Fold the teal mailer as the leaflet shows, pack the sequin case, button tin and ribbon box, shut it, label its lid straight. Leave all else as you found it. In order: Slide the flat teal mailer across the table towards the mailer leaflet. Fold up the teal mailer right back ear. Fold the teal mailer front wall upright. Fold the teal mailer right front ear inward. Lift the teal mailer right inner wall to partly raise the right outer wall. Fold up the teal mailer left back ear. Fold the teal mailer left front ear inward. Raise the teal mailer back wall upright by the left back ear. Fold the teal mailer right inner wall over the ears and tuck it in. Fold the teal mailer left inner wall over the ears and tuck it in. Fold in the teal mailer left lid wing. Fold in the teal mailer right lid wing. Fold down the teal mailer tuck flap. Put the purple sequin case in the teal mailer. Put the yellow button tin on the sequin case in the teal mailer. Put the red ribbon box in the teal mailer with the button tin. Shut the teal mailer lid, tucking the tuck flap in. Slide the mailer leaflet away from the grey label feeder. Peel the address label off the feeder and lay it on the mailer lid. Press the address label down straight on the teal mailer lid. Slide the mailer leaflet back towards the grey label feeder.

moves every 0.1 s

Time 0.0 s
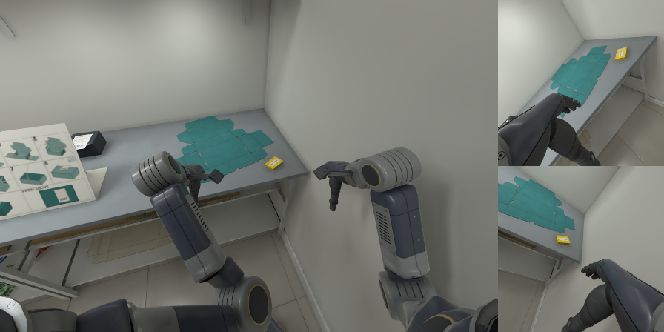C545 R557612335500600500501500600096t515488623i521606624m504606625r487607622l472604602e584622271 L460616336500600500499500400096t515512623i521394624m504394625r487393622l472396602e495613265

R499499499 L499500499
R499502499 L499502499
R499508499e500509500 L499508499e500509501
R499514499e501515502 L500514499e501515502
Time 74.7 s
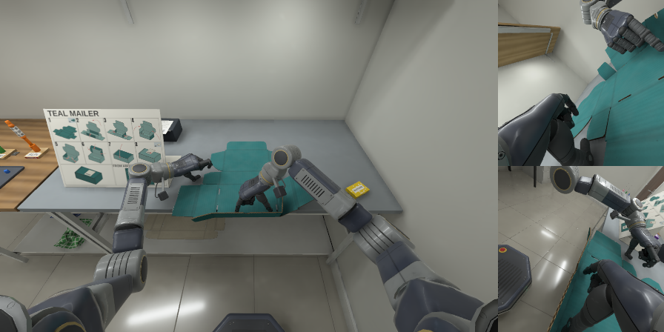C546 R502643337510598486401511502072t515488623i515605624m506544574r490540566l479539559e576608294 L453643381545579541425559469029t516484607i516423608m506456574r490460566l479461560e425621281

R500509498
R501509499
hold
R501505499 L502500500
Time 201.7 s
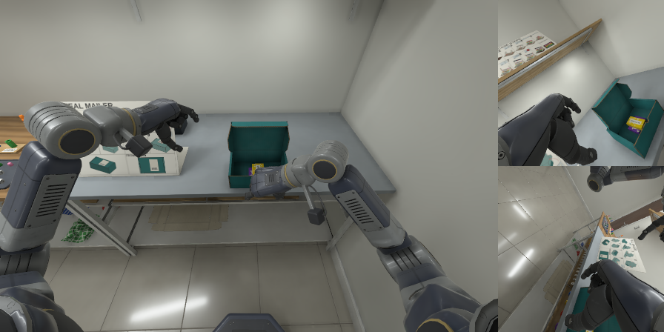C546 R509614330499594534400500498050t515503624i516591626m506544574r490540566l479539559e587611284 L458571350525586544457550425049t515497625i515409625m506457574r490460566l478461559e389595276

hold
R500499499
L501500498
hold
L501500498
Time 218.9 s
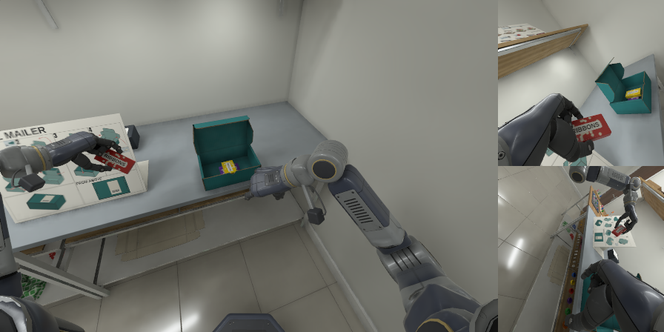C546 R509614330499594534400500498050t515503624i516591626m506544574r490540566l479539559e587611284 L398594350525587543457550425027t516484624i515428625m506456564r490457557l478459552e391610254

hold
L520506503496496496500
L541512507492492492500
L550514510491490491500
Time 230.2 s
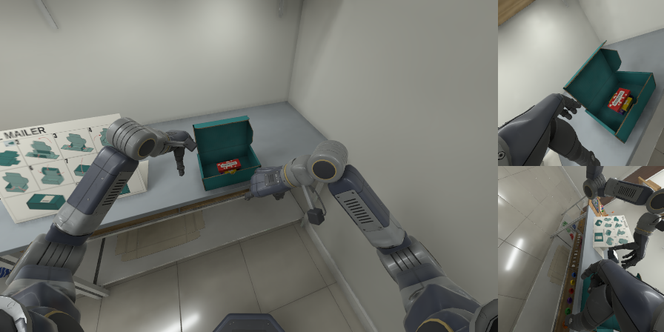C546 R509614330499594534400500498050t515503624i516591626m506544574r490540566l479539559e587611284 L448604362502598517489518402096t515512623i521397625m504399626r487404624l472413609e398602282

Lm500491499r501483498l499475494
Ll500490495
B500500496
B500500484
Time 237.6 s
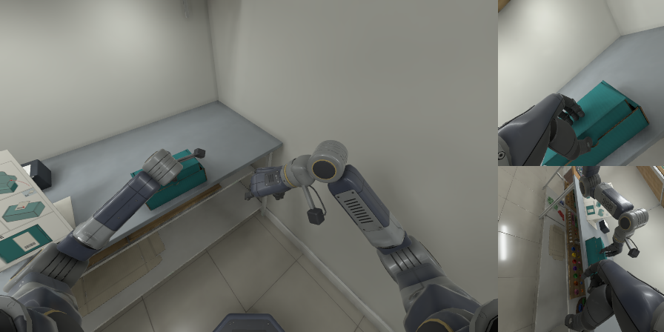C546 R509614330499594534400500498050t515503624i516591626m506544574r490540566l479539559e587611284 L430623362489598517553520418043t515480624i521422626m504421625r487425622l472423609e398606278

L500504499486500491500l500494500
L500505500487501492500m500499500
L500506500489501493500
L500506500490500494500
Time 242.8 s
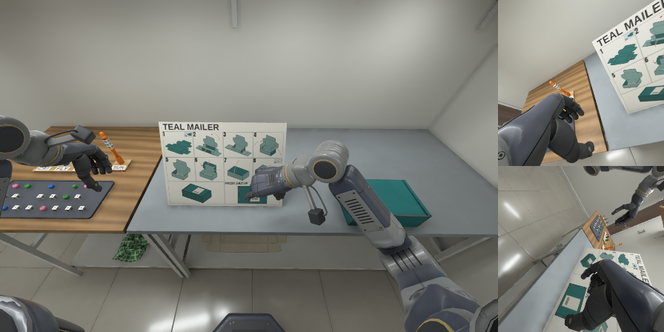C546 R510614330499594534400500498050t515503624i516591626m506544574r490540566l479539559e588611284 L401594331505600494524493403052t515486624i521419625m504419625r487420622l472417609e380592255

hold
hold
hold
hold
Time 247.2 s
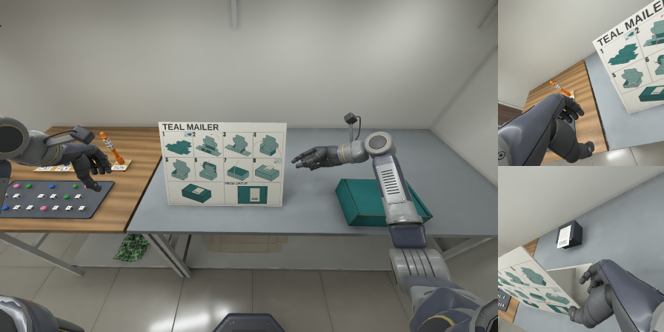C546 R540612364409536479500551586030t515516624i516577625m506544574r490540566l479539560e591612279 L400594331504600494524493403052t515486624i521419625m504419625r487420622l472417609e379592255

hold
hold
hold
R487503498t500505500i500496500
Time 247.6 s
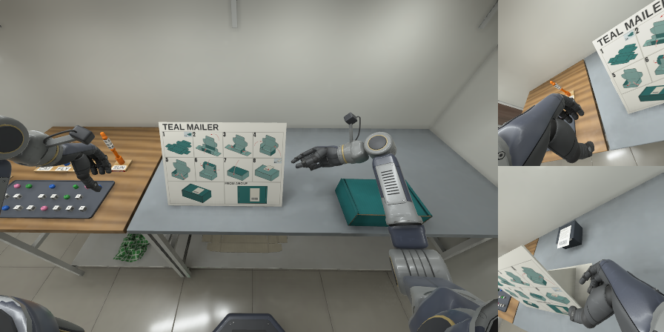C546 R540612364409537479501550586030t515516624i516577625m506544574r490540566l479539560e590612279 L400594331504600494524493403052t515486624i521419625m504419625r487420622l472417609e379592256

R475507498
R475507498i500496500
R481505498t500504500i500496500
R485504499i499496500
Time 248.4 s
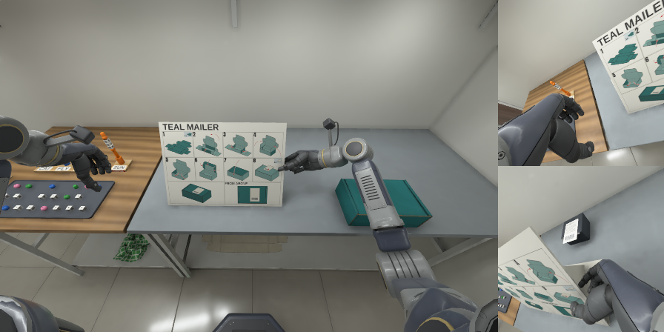C546 R526616364409537479501550587016t515525624i515568625m506543574r490540566l479539560e585616279 L400594331504600494524493403052t515486624i521419625m504419625r487420622l472417609e379592256

R501499499t500504500i500495500
Rt500504500i500495500
Rt500504500i501495500
Rt500504500i501495500
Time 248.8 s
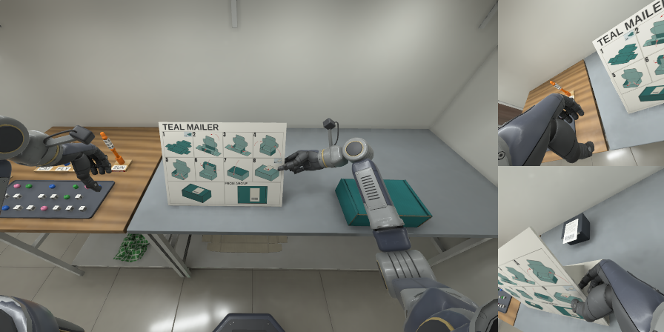C546 R526616364409537479501550586008t515529624i515562625m506544574r490540566l479539560e585616279 L400594331504600494524493403052t515486624i521419625m504419625r487420622l472417609e379592256

Rt500504500i501495500
Rt500504500i500495500
Rt500504500i500495500
Rt499504500i500495500
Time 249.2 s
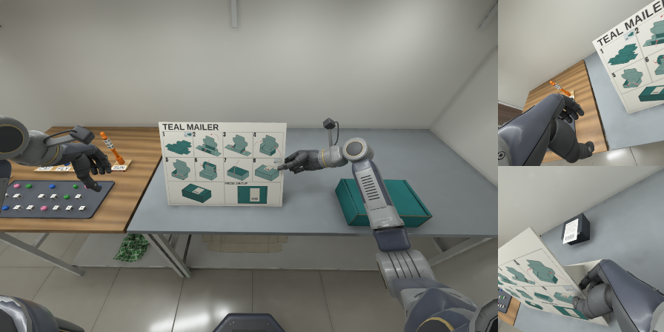C546 R526616364409537479501550587001t515534624i516557626m506544574r490540566l479539560e585616280 L400594331504600494524493403052t515486624i521419625m504419625r487420622l472417609e379592256

Rt500504500i501495500
Rt500504500
Rt500504500
Rt500506498i501492497
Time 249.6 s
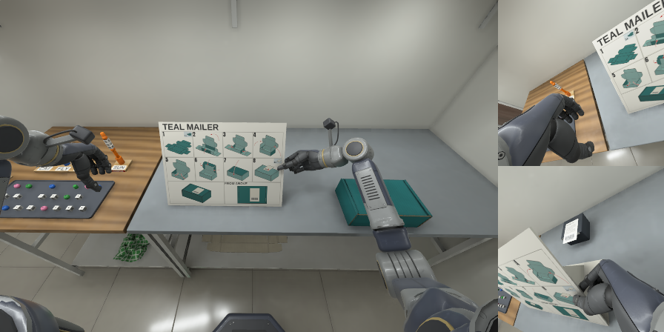C546 R526616364409537479501550587000t515538625i517553626m506544574r490540566l479539560e585616280 L400594331504600494524493403052t515486624i521419625m504419625r487420622l472417609e379592256

Rt502516493i503482492m500500497r500500498l500500498
R499500499t503525488i505473486r500500497l501500497
R496499497t503527488i505473486m500500497
R491499495500498500500t503526488m500500497r500500497l501501497
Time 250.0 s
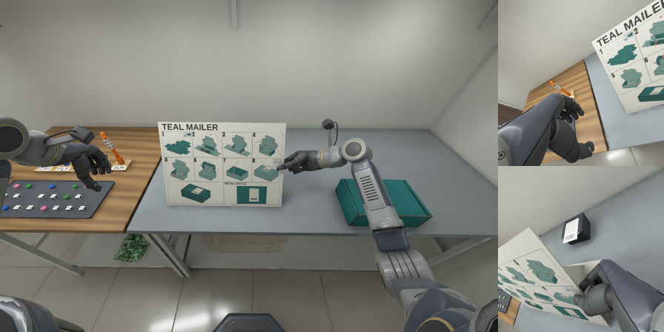C546 R525616363409537479501550586000t515539624i517551625m506544571r490540563l479539557e585616279 L400594331504600494524493403052t515486624i521419625m504419625r487420622l472417609e379592255

R486499493500496501500m500500497r500500497
R481499491501496501500m500500497l500500498
R479499490501497500500i505473486m500500497r500500497l500500498
R480499490500497500500
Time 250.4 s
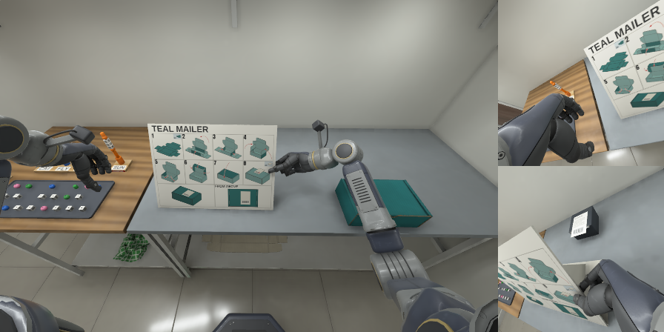C546 R517616359410537475496550587000t515539624i517551625m506544567r490540560l479540554e583617280 L400594331504600494524493403052t515486624i521419625m504419625r487420622l472417609e379592255

R480499490500496500500m500500497r500501497l500501498
R480499490500496500500e497499503
R480499491500497500500e497499502
R480499491500497500500m500501498r499501499l500501498e495500502
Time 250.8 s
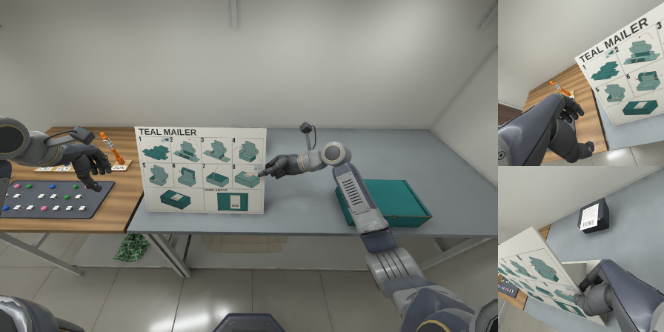C546 R508616356412537470492550586000t515539624i517551625m506544565r490541557l479541552e581618280 L400594331504600494524493403052t515486624i521419625m504419625r487420622l472417609e379592255

R480499490e495502501
R481499490
R481499489r500501499
R481499489
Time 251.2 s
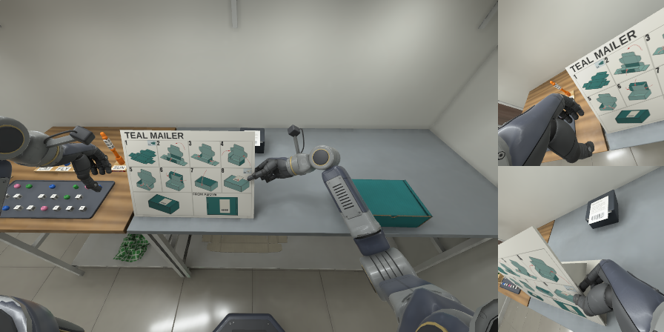C546 R499616351412537469491550586000t515539624i517550625m506545563r490542556l478542551e578619280 L400594331504600494524493403052t515486624i521419625m504419625r487420622l472417609e379592255

R480499490
R480499490
R481499490
R481499490
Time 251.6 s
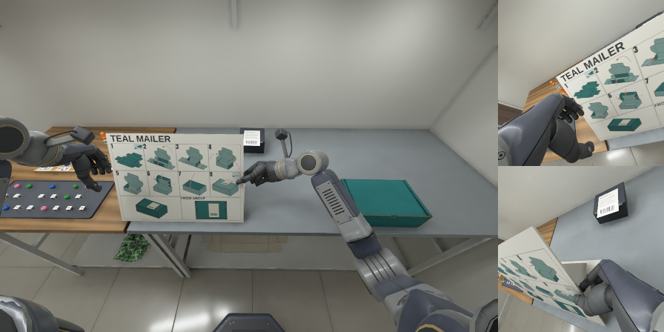C546 R490616347412537469491550586000t515539624i517550625m506545563r490542556l478542551e575620280 L400594331504600494524493403052t515486624i521419625m504419625r487420622l472417609e379592255

R485499492
R490499494
R495499496
hold
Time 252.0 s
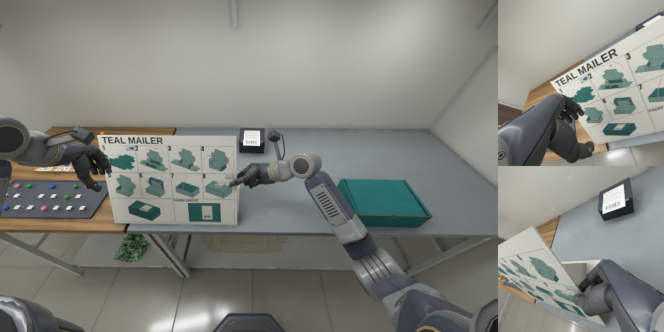C546 R486616346412537469491550586000t515539624i517550625m506545563r490542556l478542551e574621281 L400594331504600494524493403052t515486624i521419625m504419625r487420622l472417609e379592255

hold
hold
Rt502514495i503486494
Rt500499500i500499500
Rt499498500i498501500
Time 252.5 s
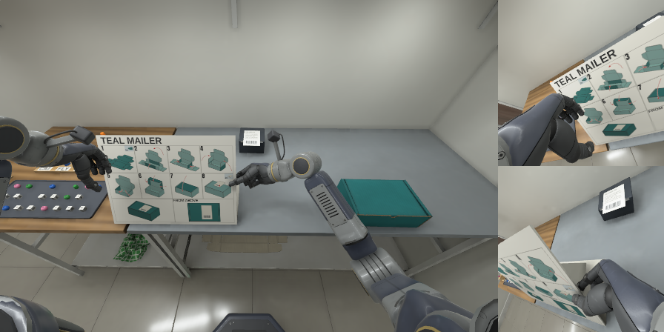C546 R486616346412537469491550586000t517537624i519552626m506545563r490542556l478542551e574621281 L400594331504600494524493403052t515486624i521419625m504419625r487420622l472417609e379592255

Rt498498500i496502500
Rt499497500i498504500
Rt500493500i498512500m500499503r500499502l500499501
Rt500484499i498523498m500500506r500497503l501498505
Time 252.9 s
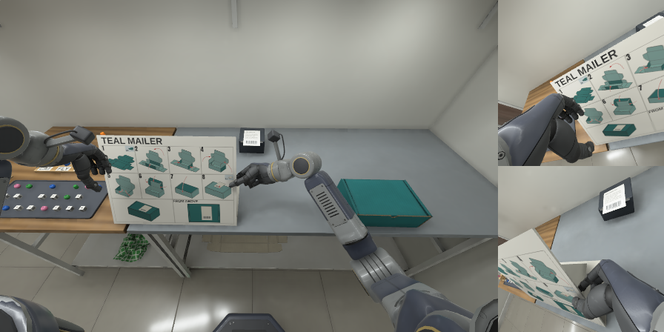C546 R486616346412537469491550586005t515531624i516557626m506544565r490541557l478541551e574621281 L400594331504600494524493403052t515486624i521419625m504419625r487420622l472417609e379592255

Rt500481500i499525498m500500506r500499506l500499504
Rt500487500i500517499m500500503r500499504l501498504
Ri500507501m500499505r500500503l500499504
Rt500499500i500501501m500499505r500500502l501499504
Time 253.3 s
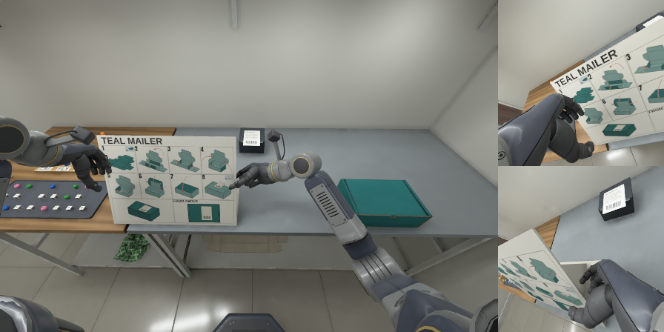C546 R486616346412537469491550586030t515516624i515578625m506543571r490540562l478539557e574621281 L400594331504600494524493403052t515486624i521419625m504419625r487420622l472417609e379592255

Rr500500502
Rr500500502
Rr500500502
R506498499500501501500r500500502
R514496499500503501500
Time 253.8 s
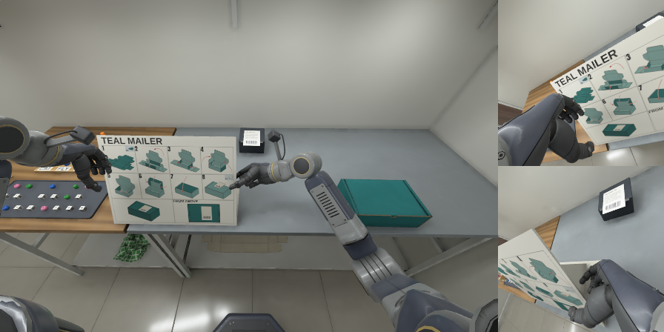C546 R487616346412536470491550586030t515516624i515578625m506543574r490540565l479539559e574621280 L400594331504600494524493403052t515486624i521419625m504419625r487420622l472417609e379592255

R520494498500505500500e509502492
R522493498500505500500
R522493499500505500500
R521493499500505500500
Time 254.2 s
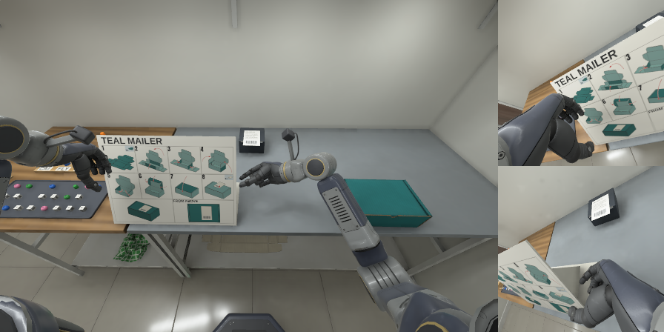C545 R495613346410536476497550586030t515516624i515578625m506543574r490540566l479539559e577622276 L400594331504600494524493403052t515486624i521419625m504419625r487420622l472417609e379592256

R516496503504504498500
R508500511511502495500
R503503517515500492500
R501504519516500491500
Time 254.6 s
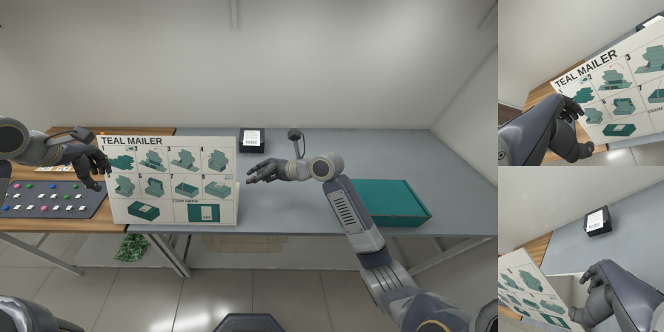C545 R500613351412545485504538593030t515516624i515578625m506543574r490540566l479539559e578622276 L400594331504600494524493403052t515486624i521419625m504419625r487420622l472417609e379592256

R501504519516500492500
R501504518517500492500
R501504518517500492500
R500505518516500492500e501498503
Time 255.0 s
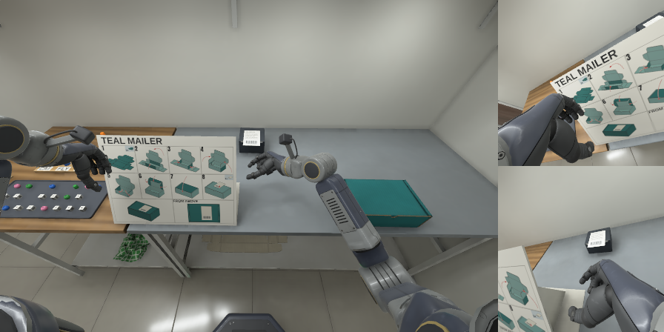C545 R500616360419558498506513599030t515516624i515578625m506543574r490540566l479539559e577622277 L400594331504600494524493403052t515486624i521419625m504419625r487420622l472417609e379592256

R501505518516500491500
R502505518517500491500
R501505518517500492500
R500505518516500492500
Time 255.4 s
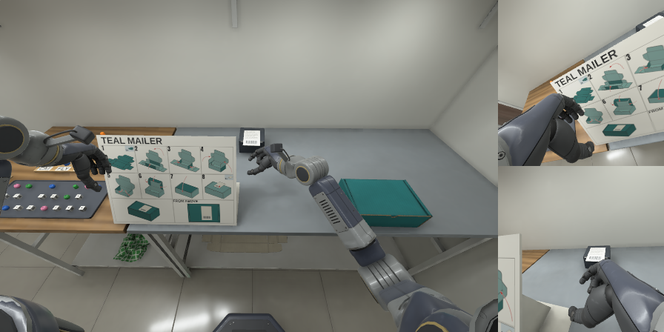C546 R500618369427567513506487599030t515516624i515578625m506543574r490540566l479539559e577622277 L400594331504600494524493403052t515486624i521419625m504419625r487420622l472417609e379592256

R501505518516500492500
R501505518516500492500
R501505517516500492500
R501505517517500492500
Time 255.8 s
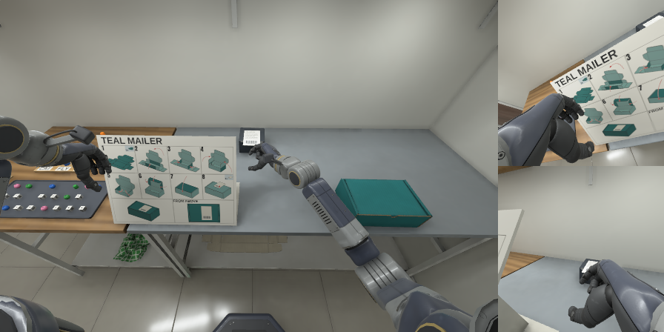C546 R501621377435571527503466594030t515516624i515578625m506543574r490540566l479539559e576622278 L400594331504600494524493403052t515486624i521419625m504419625r487420622l472417609e379592256

R501506518517501492500
R501506518516501492500
R501506518516500492500
R501506518517500492500
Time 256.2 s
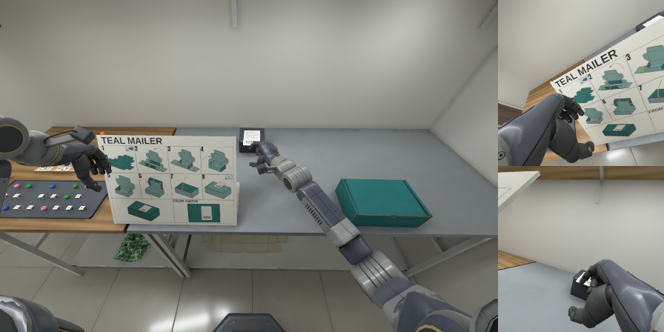C546 R501624387445569547496441581030t515516624i515578625m506543574r490540566l479539559e574622279 L400594331504600494524493403052t515486624i521419625m504419625r487420622l472417609e379592256

R501506518517500492500
R501506518516500492500
R501506518516500492500
R501506518516500492500
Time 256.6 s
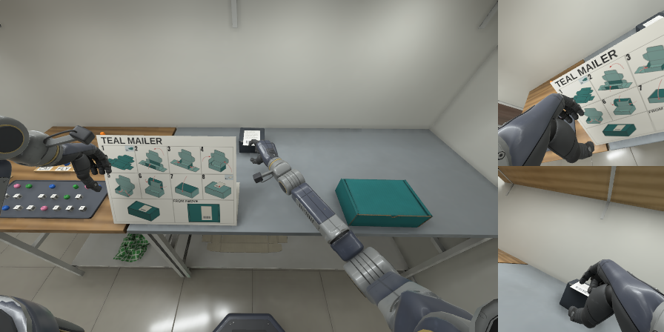C546 R501627396453561563487424564030t515516624i515578625m506543574r490540566l479539559e570622281 L400594331504600494524493403052t515486624i521419625m504419625r487420622l472417609e379592256

R502506518517500492500
R502506518517500492500
R501505513513500494500
R501502506
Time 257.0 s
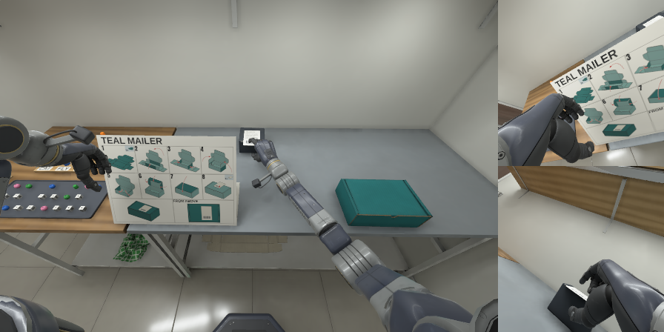C546 R502629404459550576477414545030t515516624i515578625m506543574r490540566l479539559e564621285 L400594331504600494524493403052t515486624i521419625m504419625r487420622l472417609e379592255

hold
hold
R501499498
R501499501t500505500i500495500
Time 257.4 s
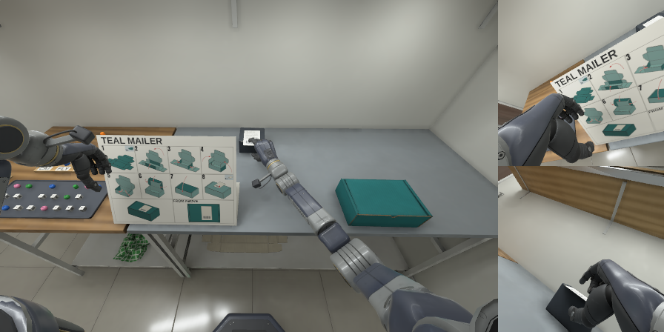C546 R502629405459550577477413544030t515516624i515578625m506543574r490540566l479539559e563620286 L400594331504600494524493403052t515486624i521419625m504419625r487420622l472417609e379592255

R501499506
R501499510t500505500i500495500
R501500511t500504500i500495500
R502499511t500504500i500495500
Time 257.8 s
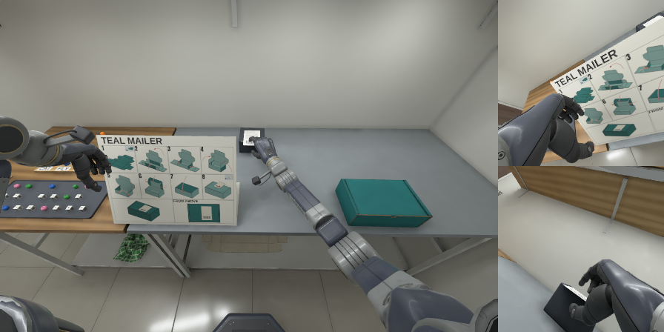C546 R502629409459550577477413544021t515521624i515572626m506543574r490540566l479539559e562617289 L400594331504600494524493403052t515486624i521419625m504419625r487420622l472417609e379592255

R502499510t500504500i500495500
R501499507t500504500i500495500
R501499503t500504500i500495500
Rt500504500i500494500
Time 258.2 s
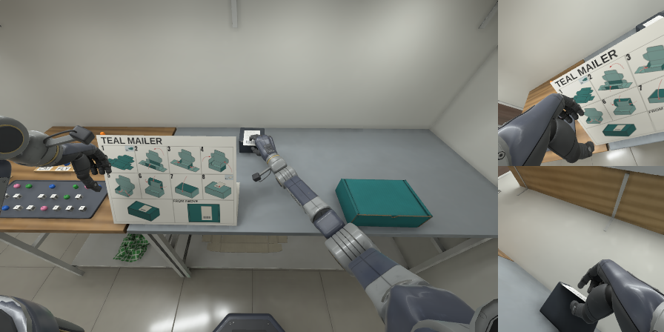C546 R502629413459550577477413544014t515526624i515566626m506543574r490540566l479539559e560615293 L400594331504600494524493403052t515486624i521419625m504419625r487420622l472417609e379592255

Rt500504500i500494500
Rt499504500i500494500
Rt500504500i501494500
Rt500504500i501494500
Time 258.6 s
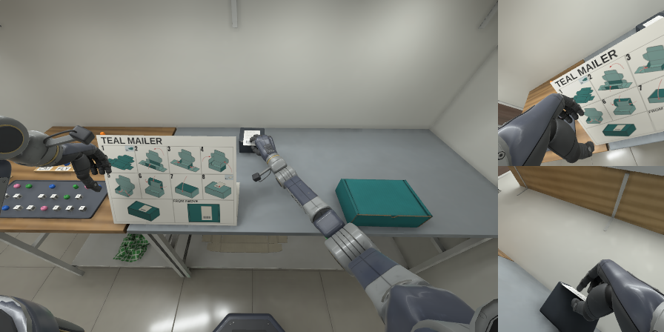C546 R502629413459550577477413544005t515531624i516559626m506543574r490540566l479539559e560615293 L400594331504600494524493403052t515486624i521419625m504419625r487420622l472417609e379592255

Rt500505500i501494500
Rt500505500i501494499
Rt500505500
Rt500505500
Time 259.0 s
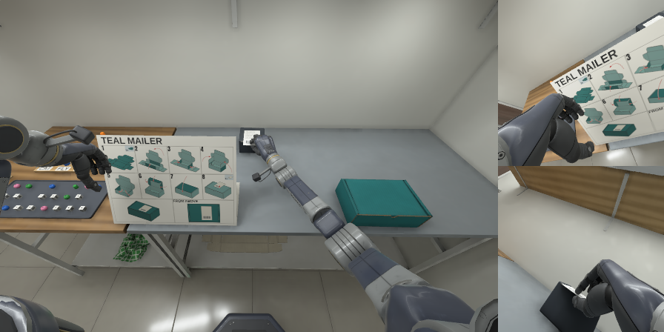C546 R502629413460550577477413544000t515535625i517553626m506543574r490540566l479539559e560615293 L400594331504600494524493403052t515486624i521419625m504419625r487420622l472417609e379592255

Rt500506500i499500500
Rt500502499i500499500
Rt501512495i502487495m500500499r500501499l500501499
R501496499t503522490i505474488m500500497r500500497l500500498
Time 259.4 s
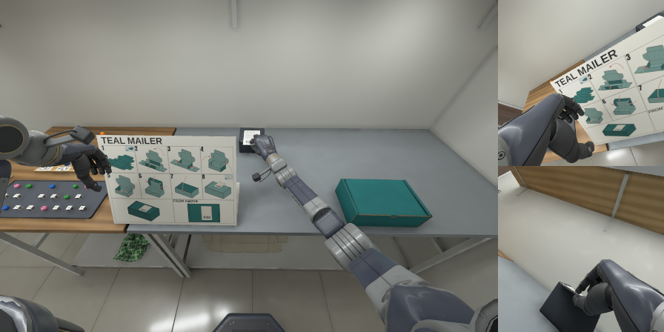C546 R502629413459550577477413544000t515538624i516553626m506543574r490540566l479539559e560615293 L400594331504600494524493403052t515486624i521419625m504419625r487420622l472417609e379592256

R501489496t504531485i507468481l501500497
R500482492t504529486m500500497r500500497l501500497
R501474487m500500497r500500497
R501469486m500500497r500500497l500500498
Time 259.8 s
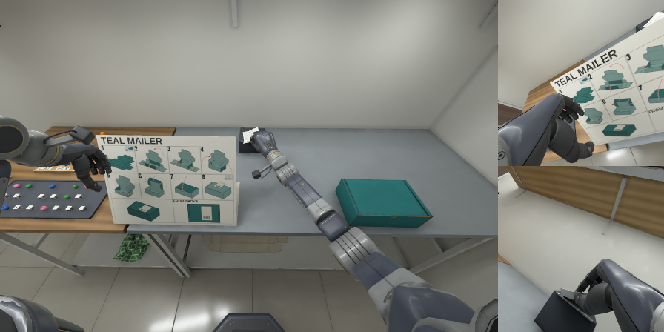C546 R502624410460550577477413544000t515542623i517550625m506543570r490540562l479539556e564616290 L400594331504600494524493403052t515486624i521419625m504419625r487420622l472417609e379592255

R500465486t504526487m500500497r500500497l500500498
R500463485m500500497l500500498
R501463485m500500497r500501497l500501498
R501471488
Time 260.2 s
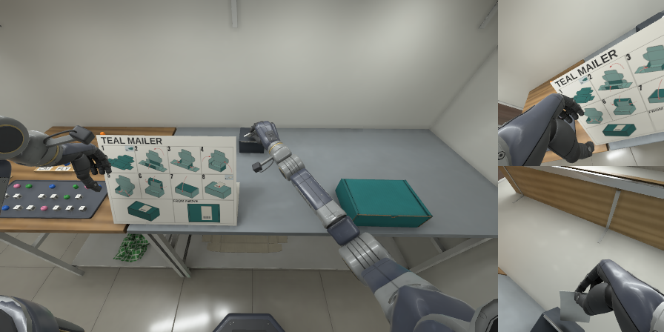C546 R502607404460550577477413544000t514542623i517550625m506543566r490540559l479540553e569617288 L400594331504600494524493403052t515486624i521419625m504419625r487420622l472417609e379592255

R500486494m500500497l500501498
R500497498
Rm500501498r499501499l500501499
hold
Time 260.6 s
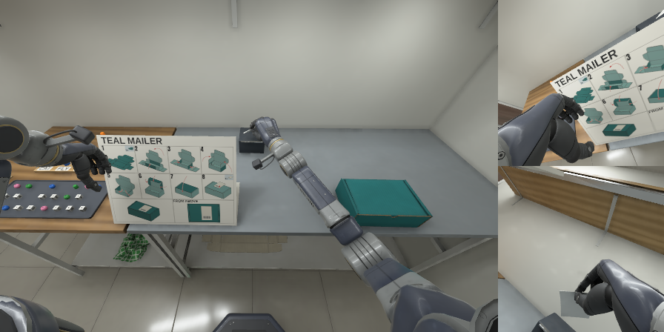C546 R502603403460550577477413544000t514542623i517550625m506544563r490541557l479541551e570617288 L400594331504600494524493403052t515486624i521419625m504419625r487420622l472417609e379592255

L501487499t500495500i500505500m500505500r501505500l500505500e494485501
Rm500501500r500502499l500501500 L500466499e485458500
L500452499t500495500i500505500m500505500r500506500l500505500e482439498
L501448499t500496500i500504500m500504500l500504500e486434495
